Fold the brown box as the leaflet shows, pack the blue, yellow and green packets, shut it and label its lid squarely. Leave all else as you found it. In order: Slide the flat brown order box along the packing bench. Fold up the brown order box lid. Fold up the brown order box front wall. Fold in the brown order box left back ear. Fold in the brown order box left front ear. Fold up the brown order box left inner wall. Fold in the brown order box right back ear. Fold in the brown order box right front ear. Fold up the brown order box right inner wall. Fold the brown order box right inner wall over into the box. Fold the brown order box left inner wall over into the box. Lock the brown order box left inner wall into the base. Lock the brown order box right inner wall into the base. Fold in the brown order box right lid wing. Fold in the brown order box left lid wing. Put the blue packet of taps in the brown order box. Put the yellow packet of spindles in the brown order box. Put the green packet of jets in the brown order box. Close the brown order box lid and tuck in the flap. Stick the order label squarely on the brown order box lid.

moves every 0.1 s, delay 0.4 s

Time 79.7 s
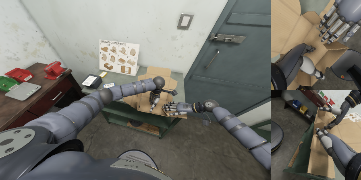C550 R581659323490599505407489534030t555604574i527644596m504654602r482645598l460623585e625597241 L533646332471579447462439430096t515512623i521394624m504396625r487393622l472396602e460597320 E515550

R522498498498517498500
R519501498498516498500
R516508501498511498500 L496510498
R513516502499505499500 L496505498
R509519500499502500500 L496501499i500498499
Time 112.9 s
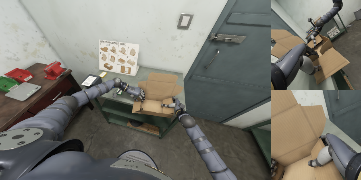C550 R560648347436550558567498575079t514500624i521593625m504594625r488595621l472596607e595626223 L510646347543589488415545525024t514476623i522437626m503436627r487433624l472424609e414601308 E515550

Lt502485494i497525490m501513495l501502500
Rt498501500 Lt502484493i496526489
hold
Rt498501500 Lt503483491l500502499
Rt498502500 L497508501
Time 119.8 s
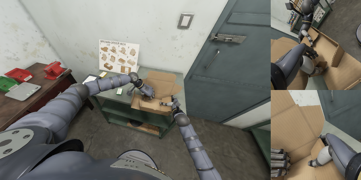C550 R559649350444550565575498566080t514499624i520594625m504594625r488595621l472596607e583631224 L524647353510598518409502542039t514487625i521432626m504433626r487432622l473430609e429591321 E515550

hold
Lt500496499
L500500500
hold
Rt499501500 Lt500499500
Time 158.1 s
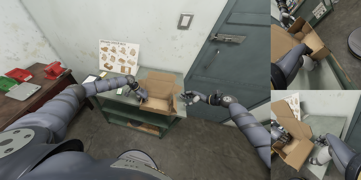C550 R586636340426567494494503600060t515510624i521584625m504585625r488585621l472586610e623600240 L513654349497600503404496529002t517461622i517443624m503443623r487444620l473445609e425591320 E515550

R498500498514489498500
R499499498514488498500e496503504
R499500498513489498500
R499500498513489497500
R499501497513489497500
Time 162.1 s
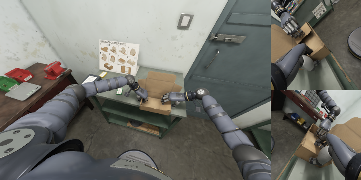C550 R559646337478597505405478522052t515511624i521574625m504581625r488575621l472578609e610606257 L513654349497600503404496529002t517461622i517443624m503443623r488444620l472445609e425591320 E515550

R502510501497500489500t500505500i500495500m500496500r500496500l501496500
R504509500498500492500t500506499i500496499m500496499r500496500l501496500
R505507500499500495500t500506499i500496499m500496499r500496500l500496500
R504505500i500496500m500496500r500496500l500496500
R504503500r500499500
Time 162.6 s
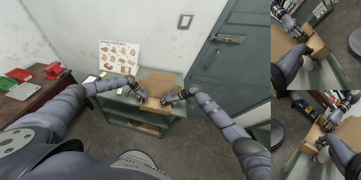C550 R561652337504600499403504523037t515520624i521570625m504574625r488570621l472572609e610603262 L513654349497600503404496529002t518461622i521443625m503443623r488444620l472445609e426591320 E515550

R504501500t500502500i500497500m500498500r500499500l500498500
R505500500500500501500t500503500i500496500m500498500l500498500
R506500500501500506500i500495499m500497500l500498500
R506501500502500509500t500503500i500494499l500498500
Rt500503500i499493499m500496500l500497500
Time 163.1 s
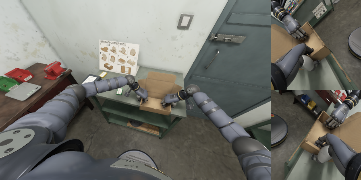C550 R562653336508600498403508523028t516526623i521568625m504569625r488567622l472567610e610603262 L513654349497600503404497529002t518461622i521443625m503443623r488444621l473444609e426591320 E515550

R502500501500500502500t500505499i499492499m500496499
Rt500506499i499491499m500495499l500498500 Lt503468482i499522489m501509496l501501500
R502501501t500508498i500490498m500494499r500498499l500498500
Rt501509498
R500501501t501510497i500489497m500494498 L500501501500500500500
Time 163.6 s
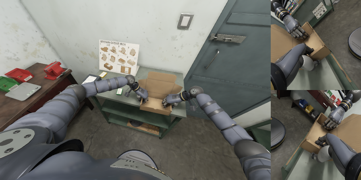C550 R563653336499600500403499523024t516529624i521567626m504568626r488567622l472563610e610604259 L514654349497600503404497529002t518461622i521443625m503443623r488444621l473444609e426591320 E515550

Rt501511497
Rt501513496
Rt501515496i499489497 L500501500
Rt501516495
hold
R502500499t502518495i500487496m500494498r500499500 L499505500500499501500
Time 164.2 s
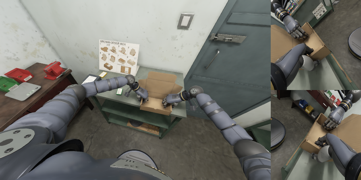C550 R563653336499600500403499523022t515529624i521565626m504566625r488565621l472561610e610604259 L514654349498600503405497530002t518461622i519443625m503443624r488444621l473445609e425591319 E515550

Rt502519494i500486496m500493498l500498500 L498508500
R503500499501500504500t502520494i500485496m500492498r500498500 L497509500499499502500
R504500499503501509500
R505500500503501512500t502522493i499483495m500491497r500498499l501497499
R504500500503500512500t502522492i499483494m500491497r500498499l501496499 L497509500500499501500l502500499
R502500501502500508500t502522492i499483494m500492497r500498500l501495499
Rt503521492m501493498
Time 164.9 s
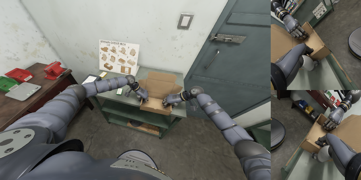C550 R564653336495600501403495523019t516531623i521564626m504565626r488565621l472561610e611605257 L514654349497600502404496529002t518461622i519443625m503443624r488444621l473445609e426591320 E515550

Rt503521491l501495499
Rt503522491i499488496m500494498r500498500 Ll499499500
Rt503523490i499487495r500498499
Rt503524489m500494497r500497499l501495499
Rt504527488i499485494m501493497
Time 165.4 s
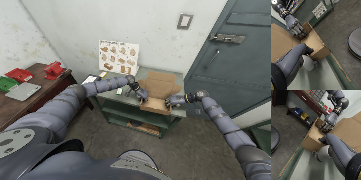C550 R565653336482598505404481523005t515537622i521556624m504557624r488562621l472559610e611607255 L513654349497600503404496529002t518461622i519443624m503443623r488444621l475444609e426591320 E515550

R497503502499500498500t504527487
R497507502499500495500t504528487i499484494m500492497r500499500l502494498
R497509502498501494500t504529486i499484493
R497512502498501493500t504530485i499483493r500499500
R497514502497500492500t504531484i499483492m501492496r500499500
R496515502497500492500t504532483i499481491r500498500l501497499
R496516502497501492500t505533482i499480490
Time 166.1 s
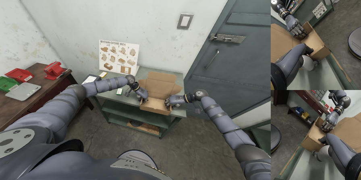C550 R565653336486599504404486522004t515537623i521555625m504556624r488558620l472557609e610606257 L513654350497600503404496529002t518461622i519443625m503443623r488444621l474443609e426591320 E515550

R497516502497501492500
Rt505535481i498480490m500492497r500498500
R498516501498500498500
hold
Ri497481491r500497499
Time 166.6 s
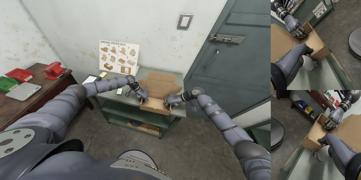C549 R564654337500600501403500523003t516537622i520554624m504555623r488557620l472555609e610604260 L514654350497600503404496529002t518461622i519443625m503443624r488443621l474443609e426592321 E515550

R499515500
R500509500499500500500 L499506501
R500502500500500500500 L499502501500500500500
R496501498500504500500 L497502505500503500500
R491501496500508500500 L495502509500507500500t503469483m501510495l499500500
R487502494500510500500 L493502511500510500500
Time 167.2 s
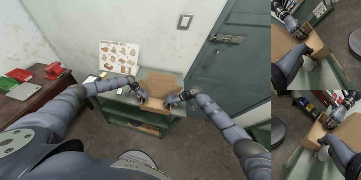C549 R564654337503600500403502523003t516536623i521554624m503554623r487555620l473554609e610604260 L514654350497600503404496529002t518461622i519443625m503443624r488443621l474443609e426591321 E515550

R487502494500511500500 L493502511500510500500
R491501496500507500500 L496502508500506500500
R496502499500503500500
L499502501500500501500
hold
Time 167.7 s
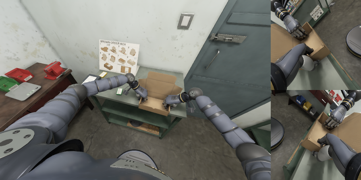C550 R560653334502600500406502533003t516536623i521554625m503555624r487555620l472555609e611606255 L512654353498600503408497539003t518461622i519443625m503443624r488443621l473443609e428591321 E515550

hold
B508500500
B522500500
R501502503i499480490m501491496r501497499 L501502503 B533500500
B533500500
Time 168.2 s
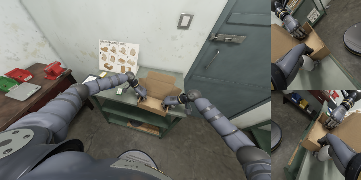C550 R559653333502600500407502537003t516536623i521554625m503555624r487555620l472555609e611606254 L511654354497600504410496543003t518461622i519443625m503443624r488443621l473443609e429591321 E515550

B522500500
hold
hold
hold
hold
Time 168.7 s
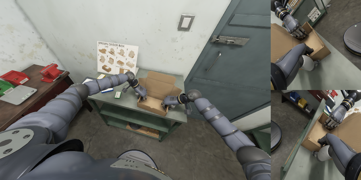C550 R559653332502600500407502537003t516536623i519554624m503555624r488555620l472555609e611606253 L511654353497600503410496543002t518461622i519443624m503443623r488444621l473443609e429590320 E515550

hold
hold
hold
hold
R500500500500500500500t503519493i501489496m501495498r500498499l501499500 L500500500500500500500t502483493i500512496m501505498r500502499
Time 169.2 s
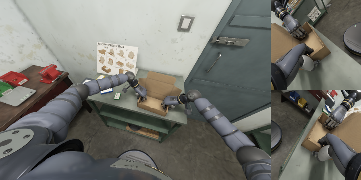C550 R559653333502600500407502537003t515536623i519554624m503555624r488555621l472555609e611606254 L511654354497600504410496543003t518461622i519443625m503443623r488444621l473443609e429591321 E515550

Rt500499500i500499500m500499500r500499500l500499500 Lt501500500i500501500m500501500r500501500
Rt500499500i500501500m500501500r500502500l500502500 Lt500501500i500499500m500499500r500498500l500498500
Rt500498500i499503500m500503500r500503500 Lt500502500i500497500m500497500r500497500l500497500
Rt500498500i499504500m500504500r500505500l500505500 Lt500503500i500496500m500496500r500496500l500495500
Rt500493500i500509500m500509500r500509500l500509500 Lt499507500i500494500m500493500r500493500l500492500
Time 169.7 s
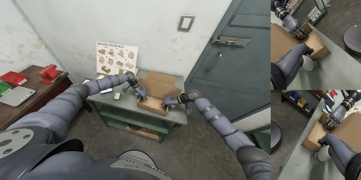C550 R559653333502600500407502537004t515536623i520555625m504555624r488555621l472555609e611606254 L511654354497600504410496543003t519461622i519442625m504443624r488443621l473443609e429591321 E515550

Rt500485500i501516500m500515500r500511501l499515501 Lt498508501i501495500m500494501r500493501l500491500
Rt500488501m500514501r500512501 Lt497506501
Ri502509501r500509501l500511500 Lt498503501
Rr500506500l501507499 Li501499500r500499500
Ri501501500m501501500 Lt499501501
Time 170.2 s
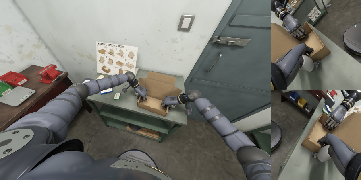C550 R559653333502600500407502537018t515530623i519562625m503562625r488563621l472562609e611606254 L511654354497600504410496543016t518468623i519436625m504437624r488437621l473436609e429591321 E515550

hold
R500488499 L500490499
R499468496 L499472498
R500458494501502501500 L499460496499499499500
R502463492501505503500 L499460494498497497500
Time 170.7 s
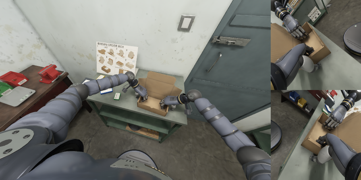C550 R559653333502600500407502537040t515519624i521574625m504574625r488575622l472577609e611606254 L511654354497600504410496543023t516473624i521434625m504434625r488433622l473432609e429591321 E515550

R506473492502508505500 L500469492497495495500
R510482492503510507500 L503479491496494495500
R512486491504512509500 L509489490498494499500
R513487490505514510500 L516495490502496506500e510491507
R513490492503514510500 L523497488504499512500
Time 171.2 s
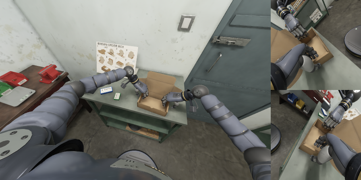C550 R559637330499600502409499542040t515519624i521574625m504574625r488575621l472577609e617602251 L511638352500600502409499540024t515473624i521434625m504434625r488433622l473432609e423585321 E515550

R512495495499513510500 L528498486505500516500
R510498498496512511500 L532501485506500517500
R509499499495512512500 L535502484506500516500
R508499499494512512500 L528502486505500512500
R508499498495512511500 L514500492
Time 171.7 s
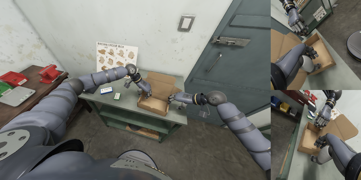C550 R565631326484598510423481561040t515519624i521574625m504574625r488575621l472577609e623601236 L518634346491600503406491534024t515473624i521434625m504434625r488433622l473432609e431581326 E515550

R507498498495512511500 L503499498501500501500
R506498498495512511500
R507498499495512511500
R508498499495512511500
R508498499495512512500
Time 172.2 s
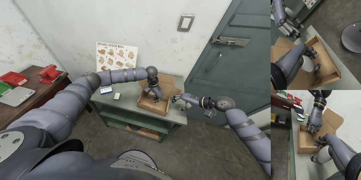C550 R569630325465593506444474579040t515519624i521574625m504574625r488575621l472577609e623601229 L530634340471595511411469532024t515473624i521434625m504434625r488433622l473432609e446578329 E515550

R507498498495512512500
R507498498495512511500 L499500500
R507497499495512510500
R507497499495512511500
R507497499495512512500
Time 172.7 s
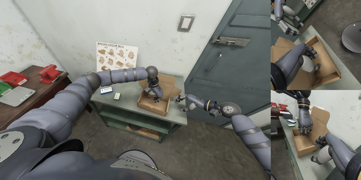C550 R572628325447584508469473591040t515519624i521574625m504574625r488575621l472577609e624601222 L530634340471595511410469532024t515473624i521434625m504434625r488433622l473432609e446578328 E515550

R507497499495512511500
R506497499495512511500
R506497499495512511500
R506497499495512511500
R507497499495512511500
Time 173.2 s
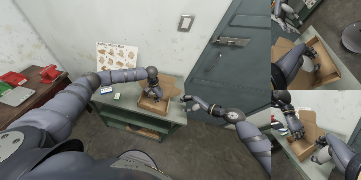C550 R576626324433573514496478598040t515519624i521574625m504574625r488575621l472577609e624600216 L530634340471595511410469532024t515473624i521434625m504434625r488433622l473432609e446578328 E515550

R507497500495512512500
R507496500495512512500
R507496500495512511500
R505497499496509508500
R502499500498504504500
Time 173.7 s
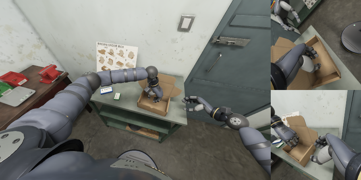C550 R579624324423559524522490597040t515519624i521574625m504574625r488575621l472577609e625599210 L530634340471595511410469532024t515473624i521434625m504434625r488433622l473432609e447578328 E515550

hold
hold
hold
hold
hold
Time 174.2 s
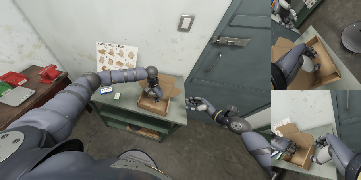C550 R582622325419550532537500593040t515519624i521574625m504574625r488575621l472577609e625597208 L530634340471595511410469532024t515473624i521434625m504434625r488433622l473432609e447578329 E515550

R499499498
R498498498
hold
hold
R500500500
hold
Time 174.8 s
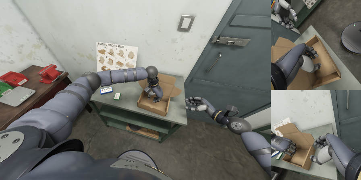C550 R581622324419550532537500593040t515519624i521574625m504574625r488575621l472577609e625597207 L530634340471595511410469532024t515473624i521434625m504434625r488433622l473432609e447578328 E515550

R502500508500501500500 L502508502500501501500
R505501522 L506523506501502503500
R506502533500501500500 L508535510501503503500
R503501537 L506540514
R497500531 L503538513500502501500e514512494
R489500520 L501531509e511510495
R482500511 L501520504e507508496
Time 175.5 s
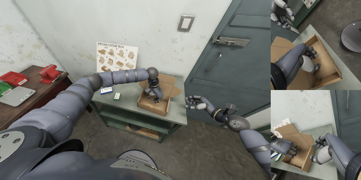C550 R583622331420550533538500593040t515519624i521574625m504574625r488575621l472577609e624601215 L532640342469594512412467534024t515473624i521434625m504434625r488433622l473432609e452581328 E515550

R477499507 L500509501e502504498
R478501500 Li500496502m500497502
R481504487500501500500 Li500494502m500496502
R481505480500503500500 Li500493503m500495503
R477503481500507500500 Li500491503m500493503
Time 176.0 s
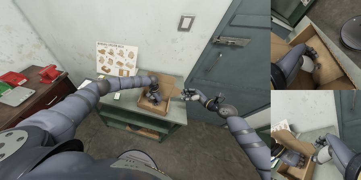C550 R578622343420550533538500593040t515519624i521574625m504574625r488575621l472577609e619607226 L534654347468594512413466536020t515473624i521438624m504437624r488433622l473432609e457586326 E515550

R472502488499511500500 Li500490503m500493503
R471501496499515500500i500496500 Li500489503m500492503
R473501503500517500500i500495500 Li500488503m500491503
R475501508500517500500i501494500 Li500487503
R477501512500516500500i501493500e438528509 Li500486503m500491503
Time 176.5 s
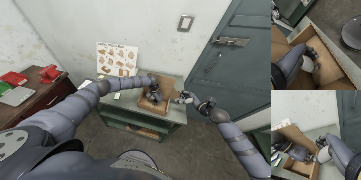C550 R566623336423550539545499589042t515519624i521578625m504575625r488575621l472577609e611615218 L534654347469594513413466536019t515473625i521439624m504437624r488433622l473432609e456586326 E515550

R479501516500516501500e441521514 Lm500491503
R482502520499517501500e447515519 Li500485503
R485502524499518500500e453509524 Lm500491502
R489501522500514500500i500501500e466504521 Li500484502m500491502
R495500513500507500500i500502500e484501512 Lm500491502
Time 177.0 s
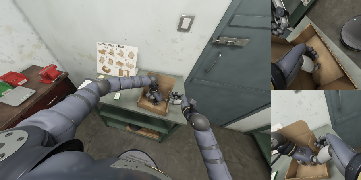C550 R555623339438550561570499571039t515519624i521572626m504575625r488575621l472577609e579632220 L534654347469594513413466536021t515473625i521437625m504435625r488433622l473432609e457586326 E515550

R499501505i500503500 Li499484502
Ri500504500 Li499484502
Ri500504500
Ri500504500 Li499483502
Ri500504500
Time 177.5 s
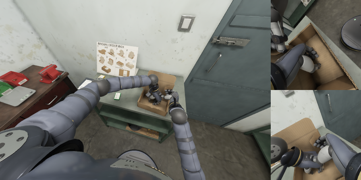C550 R550623347454550573584500554038t515519624i521570625m504574625r488575621l472577609e565635227 L534654347469594513413467536023t515473625i521436625m504433625r488433622l473432609e457586326 E515550

Lm499493503
Ri500504501 Li500483502
hold
Lm500494503
R502502504 Li501484503
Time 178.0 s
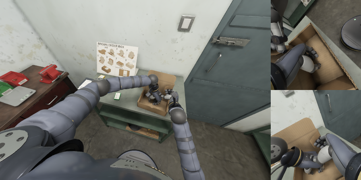C550 R550623347453550573584500554040t515519624i521574625m504574625r488575621l472577609e565635227 L534654347469594513413467536024t515473625i520435625m504433625r488433622l473432609e457586326 E515550

hold
R502502504i500501500
Li501483502m500495502
hold
hold
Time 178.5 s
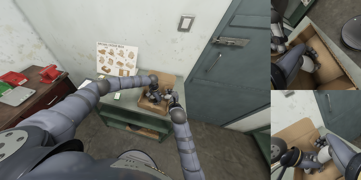C550 R550623347453550573584500554041t515519624i521575626m504574625r488575621l472577609e565635227 L534653348469594513413467536024t515473625i521434625m504433626r488433622l473432609e457586326 E515550

R503500483499494500500e528497484 Li501483502
R507499465499487500500i500501500e550492467 Lm499496501
R512499458500484500500e558485459 Li502483502
R514498461500484500500e559478461 L497507499500500501500
R515499465500484500500i500499500e563468464 L493490494499499498500m499497501
R515499471500484500500e563461471 L488470488497498495500
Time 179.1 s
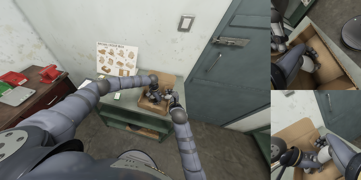C550 R551623342450550570581500558041t515519624i521575625m504574625r488575621l472577609e576633220 L534653347470594512413467536024t515473625i521434626m504432626r488433622l473432609e457585326 E515550

R505499482499484496500i500499500e550465490 L485457489497497490500i500496500m500502499
R493500493500484492500e535475508 L483458493496496487500i499512499m501504499
R486502499500485489500e526482517 L476470499495494486500i499515498
R486503501499485489500 L470481504495492486500
R487502501499486490500 L467487506496490485500i499505499
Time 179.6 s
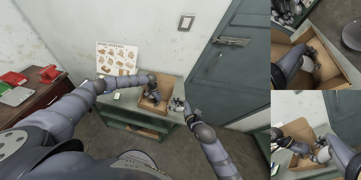C550 R557622322432551553561499579040t515519624i521575625m504574625r488575621l472577609e605617205 L530645344474596510410473535034t515473625i523418628m503430627r488433622l473432609e445583326 E515550

R488502500500487490500 L467489505497489485500
R487502499500486489500 L468490505497490486500
R486502500500485489500 L469491505497490487500
R486502501500485489500 L468492506497490487500
R487502501499485489500 L468493506496490487500
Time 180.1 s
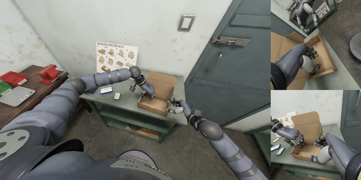C550 R550624321431564533536491593040t515519624i521575625m504574625r488575621l472577609e617609215 L518632344501600502403500523024t515473625i521433626m504433626r488433622l473432609e419584320 E515550

R489502502499485489500 L477495507492489490500
R491502504500485489500 L488498507489488493500
R494503506500486490500 L494500507488488495500e494499495
R496503507500486490500 L494501507488489496500
R496502507500486489500 L493500507487489496500
